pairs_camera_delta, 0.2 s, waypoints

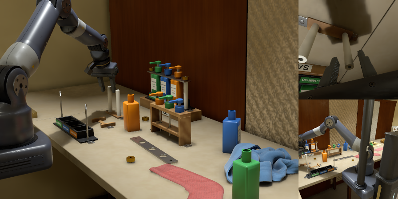R -174 -45 2035, 15 82 54, -93 -6 36, 40. Base. Camera 549, -3 -97 -24

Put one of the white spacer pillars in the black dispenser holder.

position x=+4 y=+15 z=+12 rotation rx=+0.2 ry=+0.0 rz=-0.1 | base forward=+0 left=+0 turn_left=+0.0
